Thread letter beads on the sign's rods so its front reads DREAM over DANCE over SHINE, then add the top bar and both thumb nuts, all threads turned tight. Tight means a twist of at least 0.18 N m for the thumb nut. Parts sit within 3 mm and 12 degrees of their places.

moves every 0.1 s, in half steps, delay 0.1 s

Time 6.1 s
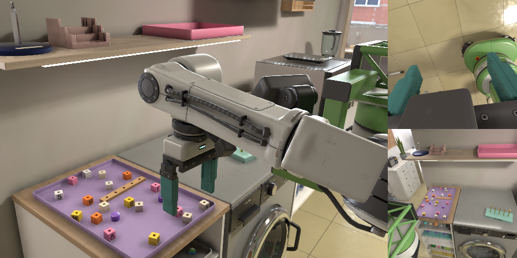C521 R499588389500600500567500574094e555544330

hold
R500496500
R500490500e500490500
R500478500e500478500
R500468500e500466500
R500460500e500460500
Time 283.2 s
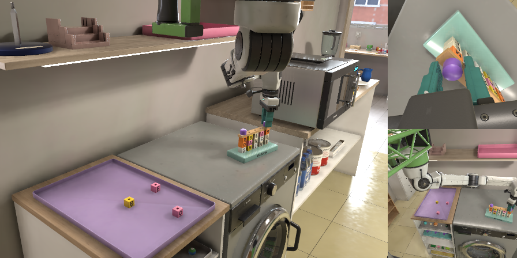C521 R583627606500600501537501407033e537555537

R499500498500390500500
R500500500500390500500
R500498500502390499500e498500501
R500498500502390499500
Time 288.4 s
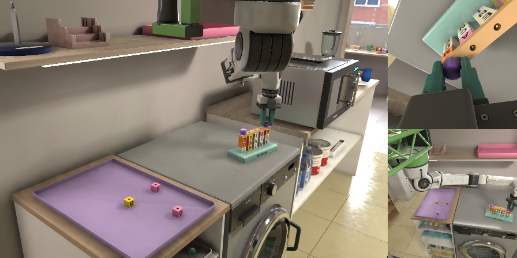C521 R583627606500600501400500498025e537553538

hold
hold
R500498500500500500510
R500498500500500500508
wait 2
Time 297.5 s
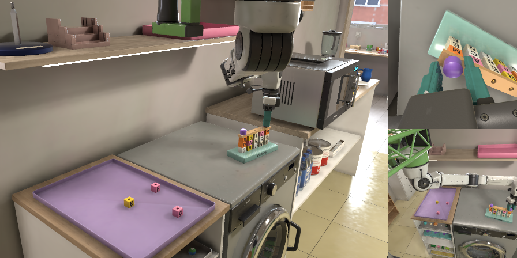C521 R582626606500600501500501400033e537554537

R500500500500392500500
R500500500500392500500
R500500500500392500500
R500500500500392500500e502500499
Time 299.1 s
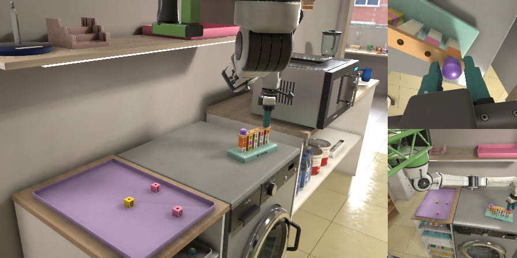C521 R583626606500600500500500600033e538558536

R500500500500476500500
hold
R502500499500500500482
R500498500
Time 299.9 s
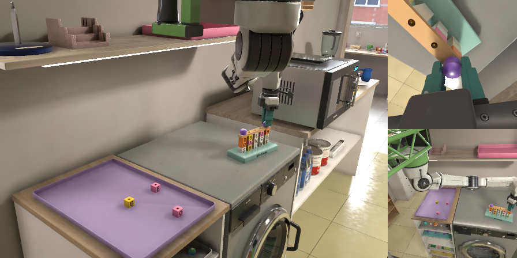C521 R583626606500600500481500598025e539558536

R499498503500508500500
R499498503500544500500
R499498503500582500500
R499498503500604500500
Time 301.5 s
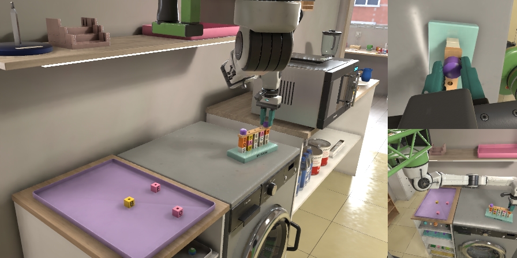C521 R583626605500600500572500430025e537555537

R499498503501608502500
R499498503501608502500e500490504
R501498502501608502500
R501498502501608502500
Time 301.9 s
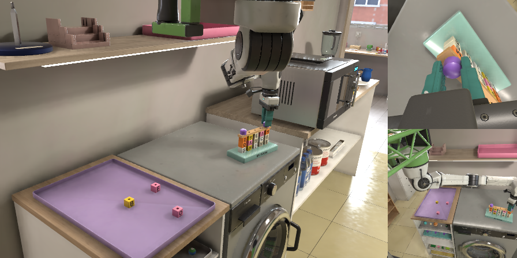C521 R582626606500600500502500400025e537554537

R501498502501608502500
R501498502500608500500
R501498502500608500500
R501498502500606500500e499490503
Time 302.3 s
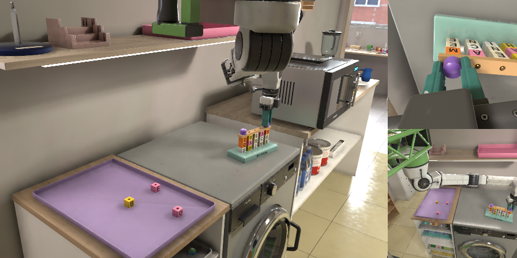C521 R583626606500600500431500428025e537554538

R501498502500606500500
R500498500501606502500
R500498500501600502500
R500498500500564500500
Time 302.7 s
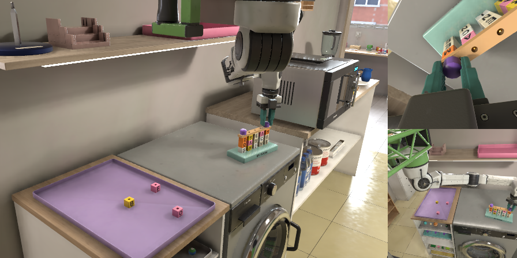C521 R583626606500600501400500496025e537553538

R501498502500524500500
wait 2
R498498501500500500510
R498498501500500500508
hold
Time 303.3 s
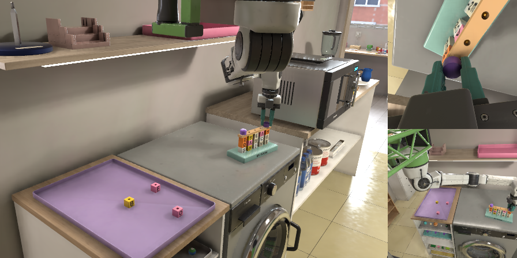C521 R583626606500600501401500516025e537553538

hold
hold
hold
R502500499500492500500
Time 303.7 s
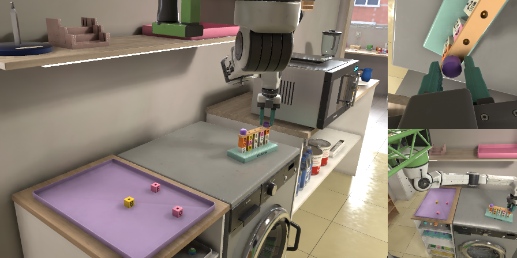C521 R582626606500600501401500516033e537552538

R502500499500456500500
R500500500500414500500
R500500500500394500500e503498501
R500498500500390500500
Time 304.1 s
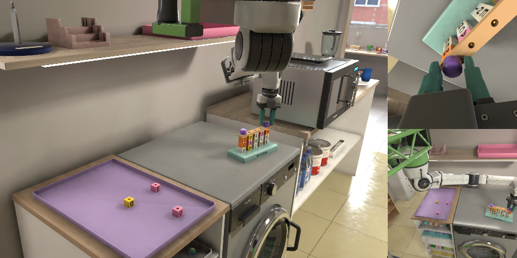C521 R583626606500600501403500475033e537553538

R500498500500390500500
R501500497500390500500
R499500498500390500500
R500498500502388499500
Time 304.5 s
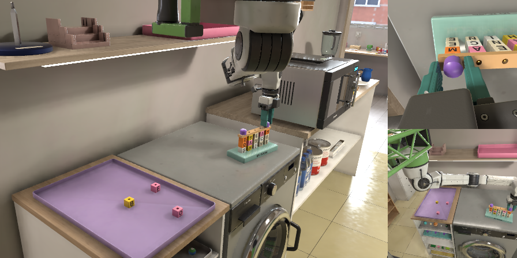C521 R583626606500600500460500408033e538554538

R500498500502388499500e498500501
R500500500500390500500
R500500500500390500500
R502500499500390500500
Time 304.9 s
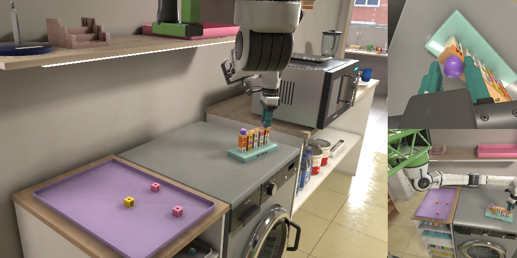C521 R582626606499600501529501404033e538554537

R500498500502390499500
R500498500502390499500
R499500498500388500500e500500500
R500500500500390500500
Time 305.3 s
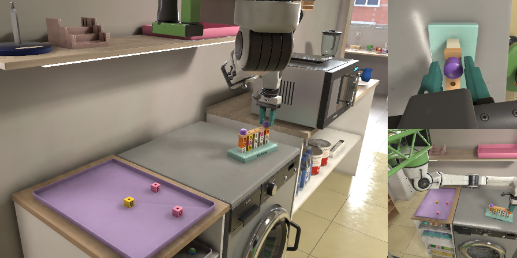C521 R583626606499600501593501464033e538555537

R500498500502390499500
R500498500501390497500
R500500500499388498500
R500500500500390500500e503500501
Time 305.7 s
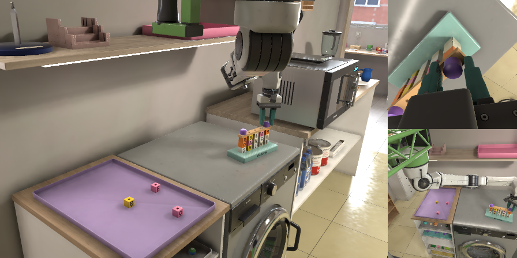C521 R582626606500600501594500533033e538556537

R501500497500390500500
R500498500502390499500
R500500500502390499500
R500500500500390500500
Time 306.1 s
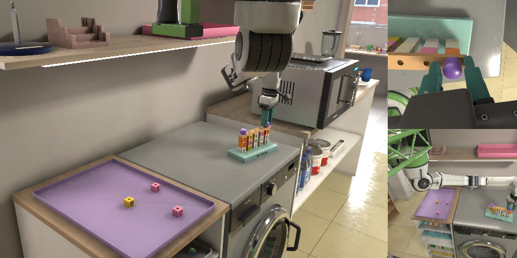C521 R582626606500600501542499591033e538557536

R500500500500388500500e503500498
R502498499502396499500
R500498500502434499500
hold
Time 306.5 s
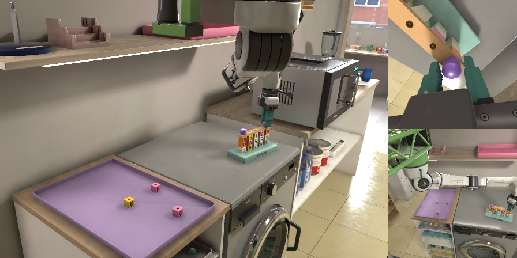C521 R583626606500600501468499595033e538558536

hold
R502500499500500500482
hold
hold
hold
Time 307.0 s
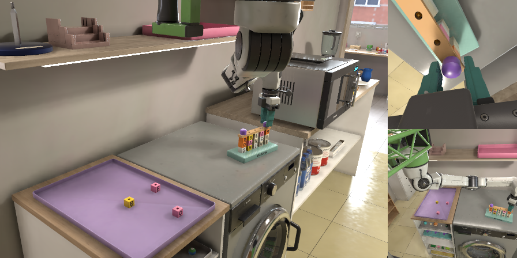C521 R583626606500600501464499593029e538558536

hold
hold
R498498501500508500500
R498498501500544500500
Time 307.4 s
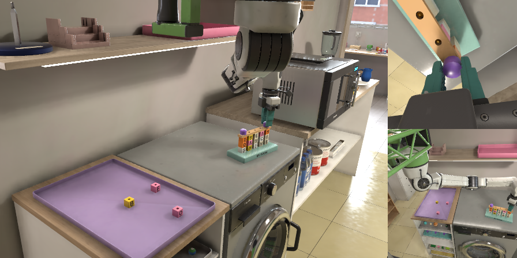C521 R583626606500600501464499593025e538558536

R498498501500582500500
R498498501500602500500
R498498501501608502500e497488507
R499498503501608502500
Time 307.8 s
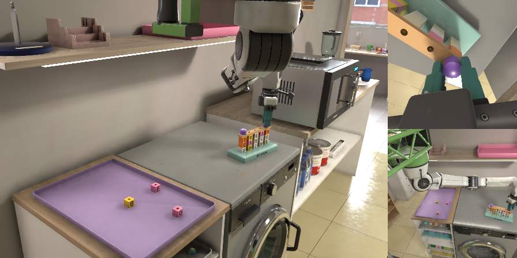C521 R583626606500600501521499598025e538557536

R499498503499608503500
R498498504499608503500
R498498504501608502500
R498498504500606500500
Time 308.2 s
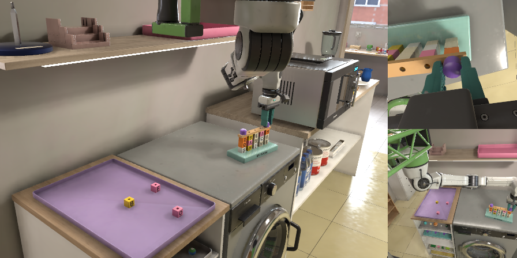C521 R583626605500600500584500554025e538556536

R499498503501606502500
R499498503501608502500
R499498503501608502500e499488505
R499498503501608502500
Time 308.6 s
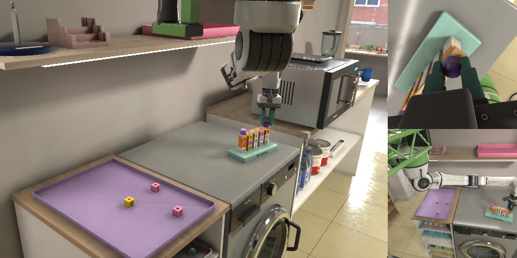C521 R583626605500600500598500480025e537555537

R499498503501608502500
R499498503501608502500
R499498503501608502500
R501498502501608502500
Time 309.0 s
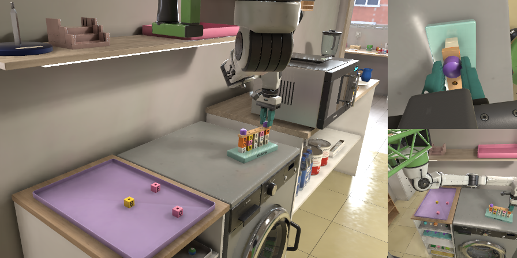C521 R582626605500600500555500417025e537555537

R501498502501608502500
R501498502501606502500
R501498502500606500500e503490505
R501498502500608500500
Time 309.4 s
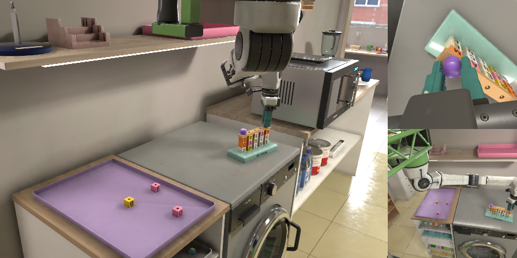C521 R582626606500600501481500402025e537554537

R501498502500608500500
R501498502501606502500
R501498502501606502500
R501498502500608500500
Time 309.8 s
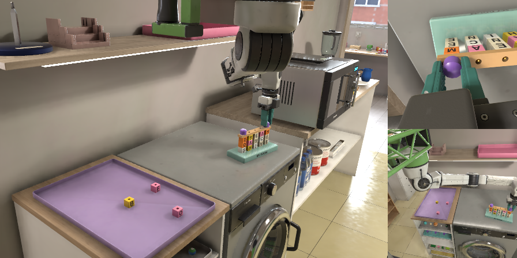C521 R582626606500600501418500443025e537553538

R500498500500602500500
R500498500500566500500e499492503
hold
hold
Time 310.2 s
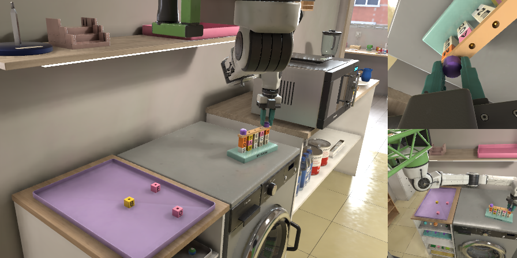C521 R583626606500600501400500496025e537552538

R500498500500504500500
hold
hold
R500498500500502500514
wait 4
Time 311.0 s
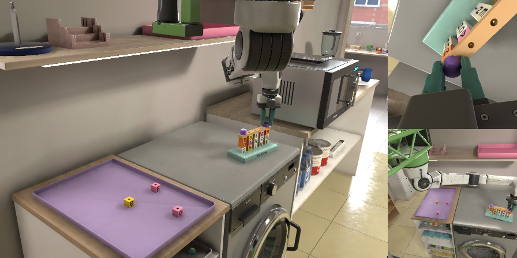C521 R583626606500600501400500497027e538552538

hold
R499498498
R499486498
R500472500
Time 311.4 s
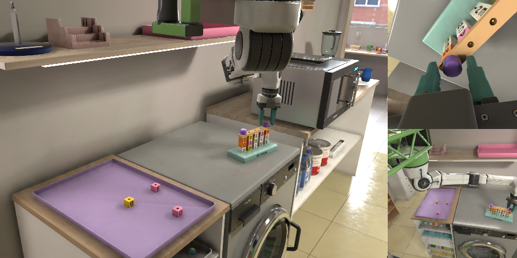C521 R582626606500600501400500497039e537552538

R501450497
R499432491
R491426470
R485434448
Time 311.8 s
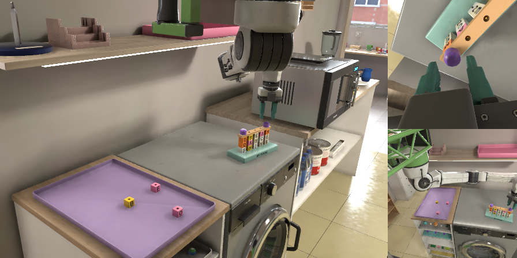C521 R582614605500600501400500497039e530548539

R481444437e425492492
R483456438e436492490
R486468450
R491480466
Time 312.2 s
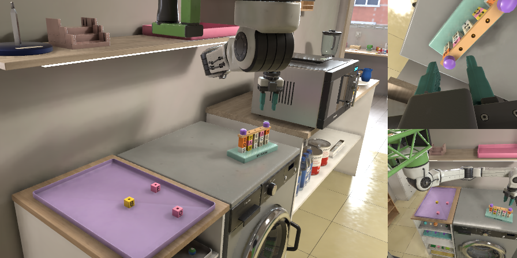C521 R579603592500600501400500497039e516547537

R496490481
hold
hold
hold
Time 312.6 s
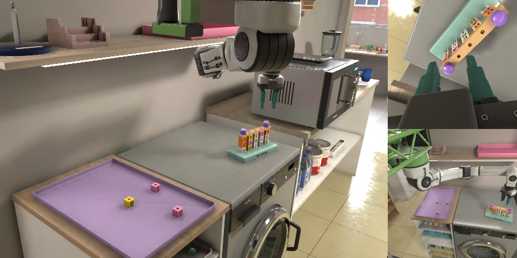C521 R578602589500600501400500497039e514547536

hold
hold
hold
hold
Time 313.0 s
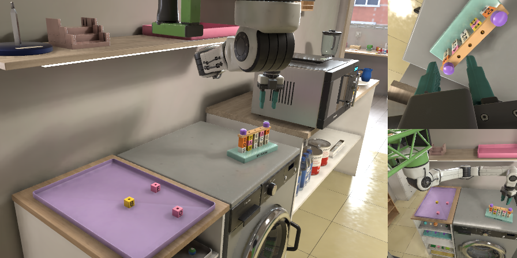C521 R578602589500600501400500497039e514547536

hold
hold
hold
hold
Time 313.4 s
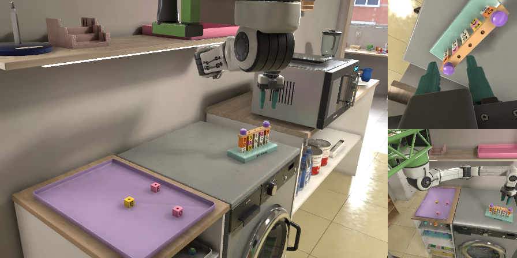C521 R578602589500600501400500497039e514547536

done
